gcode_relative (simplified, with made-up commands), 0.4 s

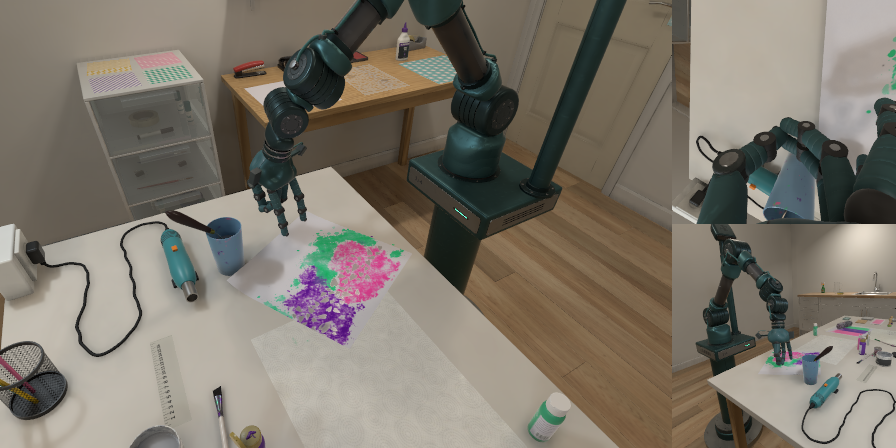R 623 -51 95, 18 -23 -96, -44 85 -29, 0, tips 0 -6 143, 35 91 138, 12 4 146, -12 3 146, -35 91 138. Camera 860 699 667, -39 -67 -63, -87 49 2

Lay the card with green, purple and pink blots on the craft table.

G91 G1 X3.2 Y-7.8 Z-14.9 A-1.9 B1.6 C1.8 S0.0
